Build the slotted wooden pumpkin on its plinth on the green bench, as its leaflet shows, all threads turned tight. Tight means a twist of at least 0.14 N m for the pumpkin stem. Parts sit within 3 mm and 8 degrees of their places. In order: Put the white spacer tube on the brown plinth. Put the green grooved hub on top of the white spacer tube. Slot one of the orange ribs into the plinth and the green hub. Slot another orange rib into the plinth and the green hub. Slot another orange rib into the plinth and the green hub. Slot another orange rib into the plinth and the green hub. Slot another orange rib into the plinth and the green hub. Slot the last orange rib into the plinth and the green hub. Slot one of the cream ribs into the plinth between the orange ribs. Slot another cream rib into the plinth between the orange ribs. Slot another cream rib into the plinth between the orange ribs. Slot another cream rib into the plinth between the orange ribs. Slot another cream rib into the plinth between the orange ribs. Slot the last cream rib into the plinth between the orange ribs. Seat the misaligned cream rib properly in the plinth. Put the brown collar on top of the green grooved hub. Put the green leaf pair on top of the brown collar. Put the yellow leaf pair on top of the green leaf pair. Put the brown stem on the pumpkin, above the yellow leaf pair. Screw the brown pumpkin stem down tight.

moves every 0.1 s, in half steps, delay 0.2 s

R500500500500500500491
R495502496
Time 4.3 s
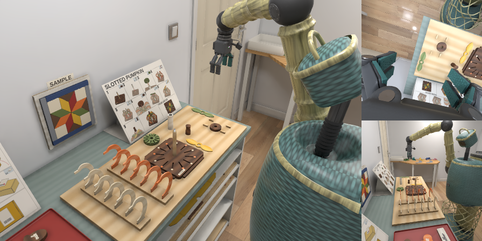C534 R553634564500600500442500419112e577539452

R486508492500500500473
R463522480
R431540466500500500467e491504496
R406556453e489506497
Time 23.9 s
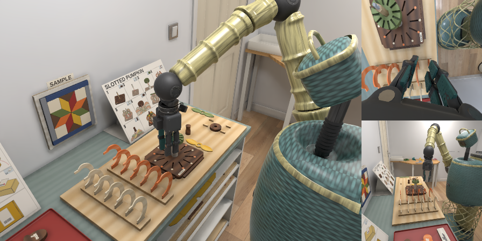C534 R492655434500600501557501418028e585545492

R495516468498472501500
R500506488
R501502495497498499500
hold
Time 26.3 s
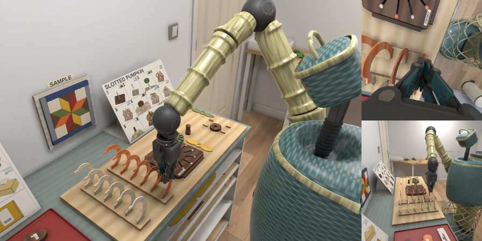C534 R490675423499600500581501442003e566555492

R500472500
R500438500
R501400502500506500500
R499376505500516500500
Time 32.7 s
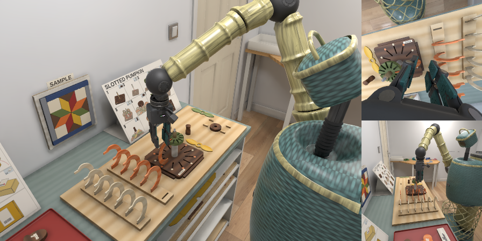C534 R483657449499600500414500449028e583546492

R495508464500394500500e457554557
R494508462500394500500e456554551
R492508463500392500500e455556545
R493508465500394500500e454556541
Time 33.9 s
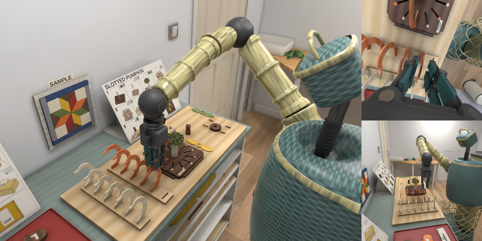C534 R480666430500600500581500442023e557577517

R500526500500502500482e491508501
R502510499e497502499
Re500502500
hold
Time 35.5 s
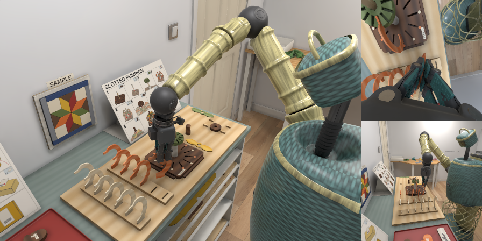C534 R488666439497600504528504404003e568567515

R546502547503610510500e576432444
R546504547502608511500e573436434
R541504543501598509500e565444432
R536504537502586508500e552454435
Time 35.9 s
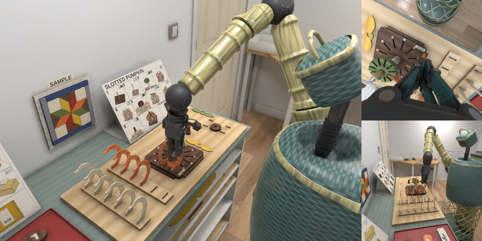C534 R499667449495600508447504416003e585551505

R524506525501558506500e530470452
R514510513502530503500e512484472
R505508504501512502500e501494486
R500506500
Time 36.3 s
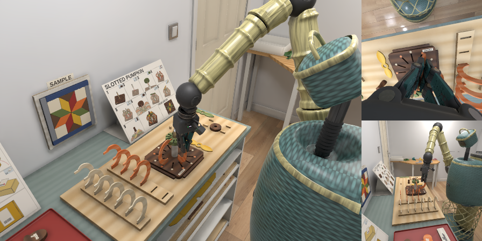C534 R505668456494599511410500456003e597542492

hold
hold
hold
R499506498
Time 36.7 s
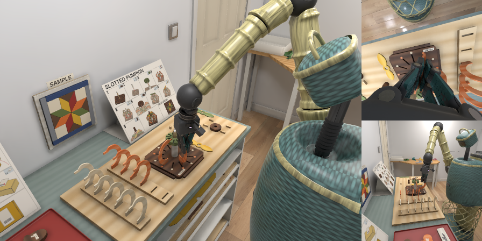C534 R506669457494599512409500458003e597541490

R499512498
R499514498
R499510498
R501506497499500498500
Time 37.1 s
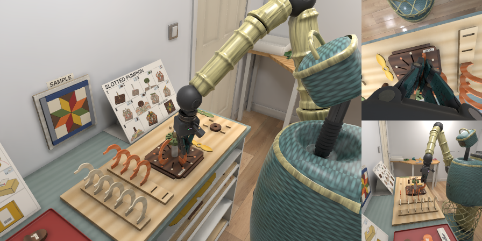C534 R506671457494599512409500458003e596541490

hold
R498502501495500499500
R497504506491500496500
R495508512488500495500
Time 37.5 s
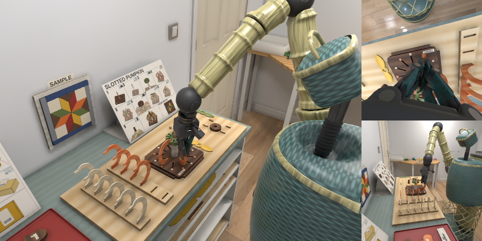C534 R506672456495599511409500458003e594541490

R495510512487500494500
R496508509491500496500
R496506505494500497500
hold
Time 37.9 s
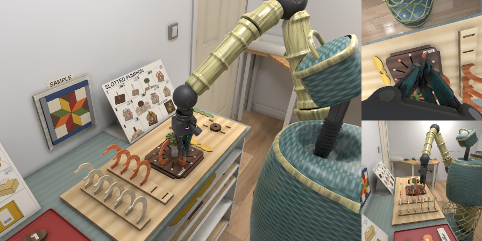C534 R505674459499600502409500458003e593545499

hold
R500502500
hold
R500502500500500500510
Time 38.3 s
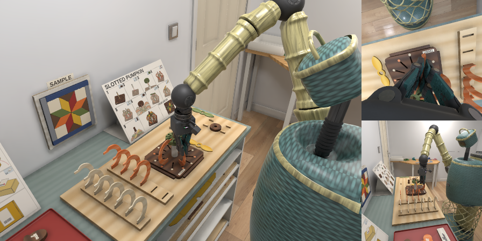C534 R504674459500600500409500458003e592547502

R500502500500500500508
hold
hold
hold
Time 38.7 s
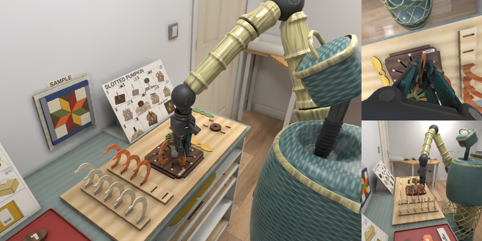C534 R504674459500600500409500458014e592547502

hold
R500480500e512498505
R500456500500500500506e525496506
R499436498500496500500e534494506
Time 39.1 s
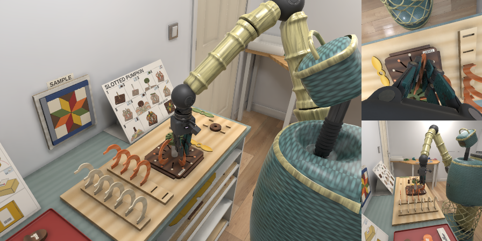C534 R504674459500600500409500458014e592547502

R492428493500486500514e528498509
R478446485500464500500e500512523
R465472479502440499500e467528535
R452494473502418499500e439544542
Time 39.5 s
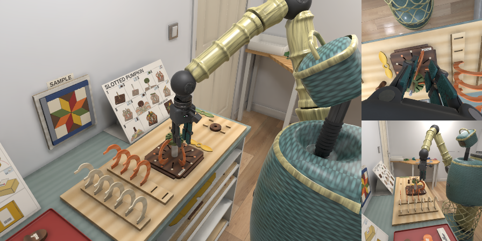C534 R503660458500600500413500451028e599546504

R443502466500404500500e424554544
R439506464498398501500e418560541
R438508462498398501500e416564535
R441508463500398500500e418564527
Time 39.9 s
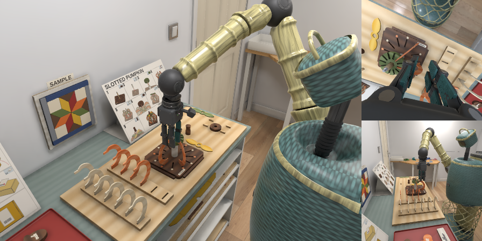C534 R492658452500600501460501408028e587555512

R441506463500396500500e420564521
R441506463499398503500e423564515
R445506465499404503500e429560509
R455506471500420500500e441550502
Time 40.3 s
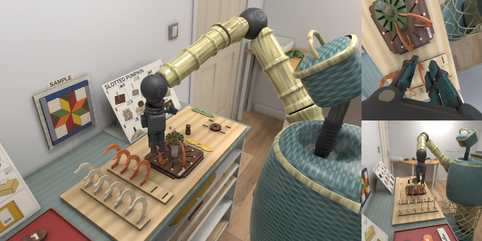C534 R479659444500600500537500407028e569569518

R466510478500440500500e456538500
R480526486499466503500e471528503
R493542495499488503495e482522506
R499554498e484522505
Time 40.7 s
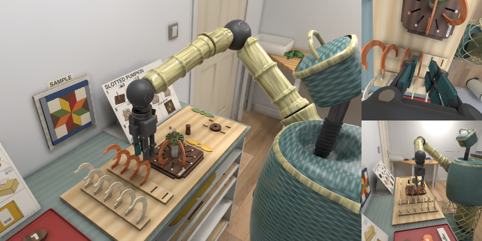C534 R470661438500600500580500440028e556580519

R500558500500500500490
R502542499
R502522499500500500482
R502508499
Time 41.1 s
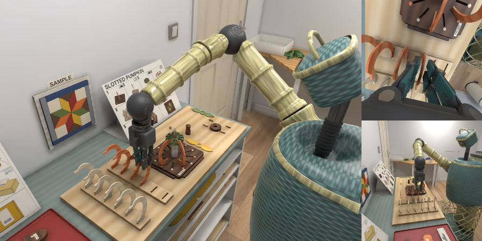C534 R469673438500600500581500442018e552585520

hold
R500502500
hold
hold
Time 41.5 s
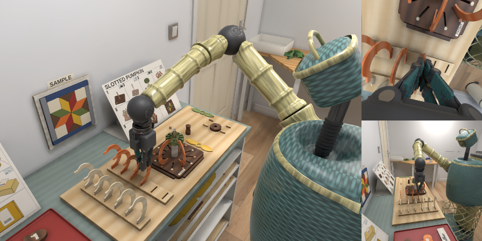C534 R469674438500600500581500442003e551585520

R500484500
R500460500e512488500
R504426502500502500500e523476500
R512400509501508502500e539462500
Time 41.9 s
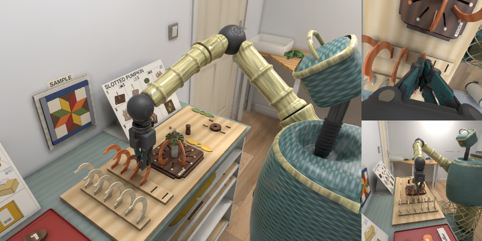C534 R469672438500600500581500442003e552585520

R534386526501522502500e568448509
R556388541499534503500e594442519
R575404558499546505500e614444528
R587428565499554505500e624454534
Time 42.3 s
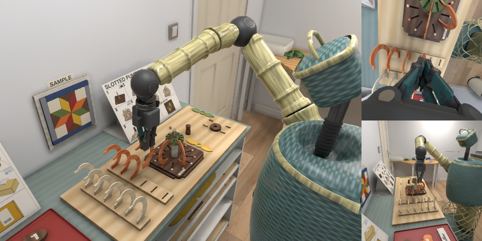C534 R474650442498600500574502433003e561577521

R590460568498556504500e625468536
R591486569498556504500e622480535
R591500569498556504500e621488533
R591502569498556504500e622494531
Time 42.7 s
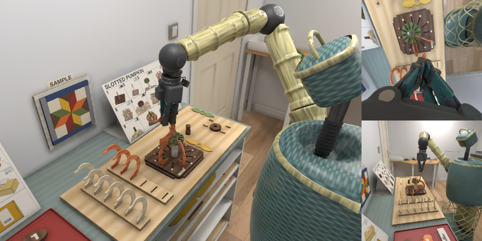C534 R493637456493600500542503409003e588567528

R584502564498552504500e616500527
R573506554498546504500e601506522
R550532538497532502500
R526560522498518501500
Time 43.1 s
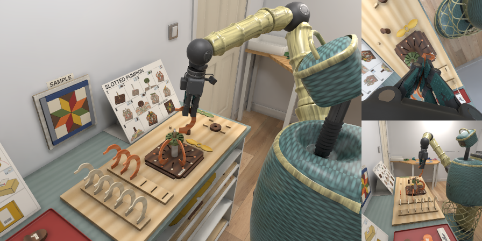C534 R512637470488599501503501400003e615566535

R510580508e494514513
R503588501e476516514
R500590500e470516513
R500586500e469516511
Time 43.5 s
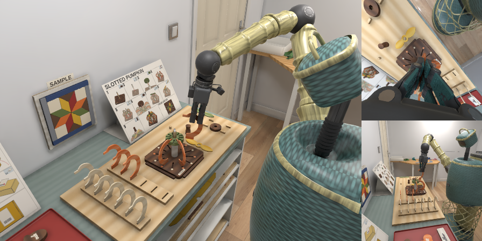C534 R518651474488599501491500400003e623569539

R501562497e476512507
R502538499e486508504
R502516499e494504501
R500506500
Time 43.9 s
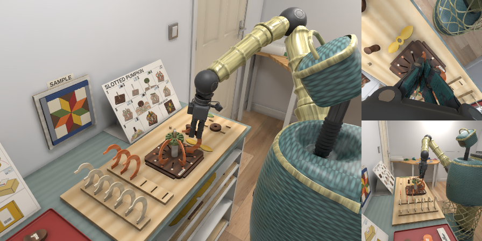C534 R518667474488599501491500400003e617572541

hold
hold
hold
R499502498501500502500
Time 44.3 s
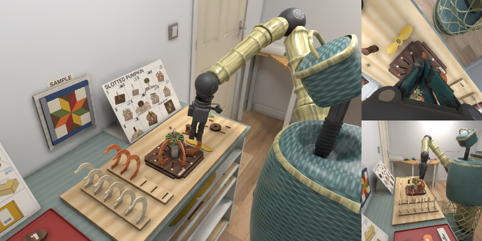C534 R518669474488599501491500400003e616572542

R500506496
R500510496499502503500
R501512497
R502508499500500500500
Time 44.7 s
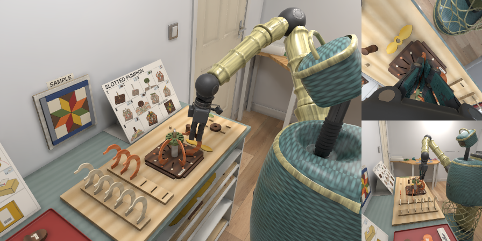C534 R518670474487599502491500400003e616572541

R502502499501498497500
R499502498500500493500
R495506499498500489500
R488510500497500488500
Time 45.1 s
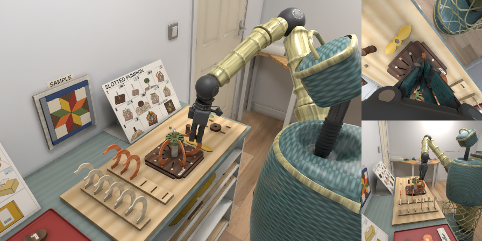C534 R518671474487599502490500400003e615572541

R487510501499500487500
R488508500499500491500
R491504501500500493500
hold
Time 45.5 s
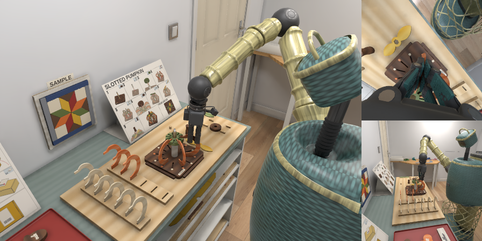C534 R516673474496600501490500400003e609572541

R498502501
hold
hold
R499502498500500500510
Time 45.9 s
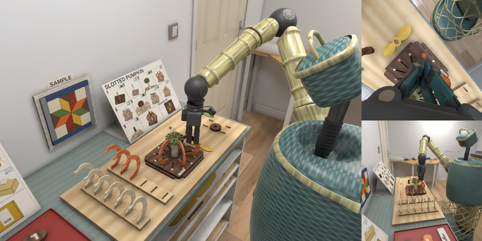C534 R515674474499600501490500400003e606572540

R499502498500500500508
R500500500
hold
hold
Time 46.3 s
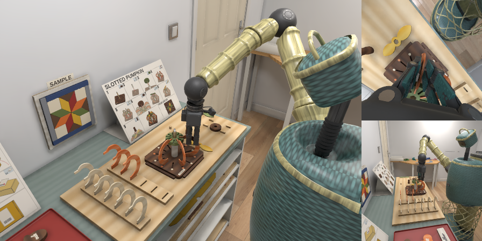C534 R515674474499600500490500400014e606572540

hold
hold
R499472498e511500503
R496442498500498500508e522492499
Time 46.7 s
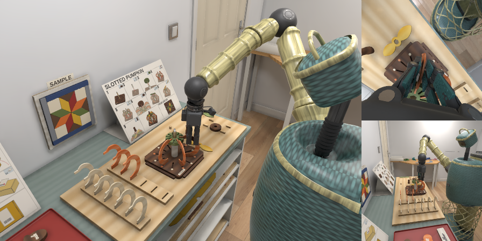C534 R515674474499600501490500400014e606572540

R486418492500492500500e516484488
R468410481500482500513e494482482
R434436467500466500500e446490478
R405472452502452499500e399504473
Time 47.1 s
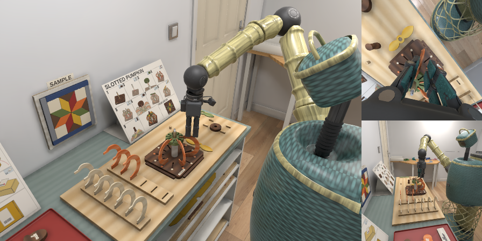C534 R513660473498600500495500400025e609571539

R388502443502442499500e372518471
R384516440502438499500e366528469
R386520439500438500500e369536465
R384522440500438500500e374542462
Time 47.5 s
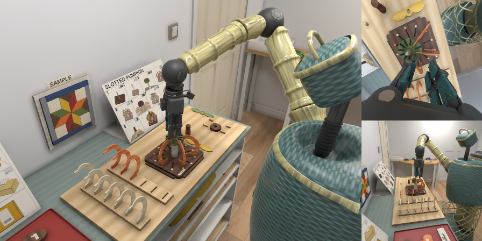C534 R492654463499600501532501405028e591571534

R386520439500440500500e381546458
R395520443498444501500e394546458
R423518459499458503500e425536467
R454516476499474503500e456524480
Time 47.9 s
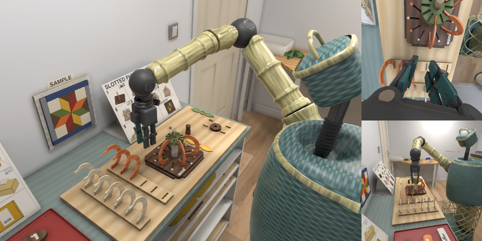C534 R468658450501600501570500429028e563580525

R480526489e474520492
R493544495501496502495e485520502
R499558498e487520505
R500558500500500500494e488520507
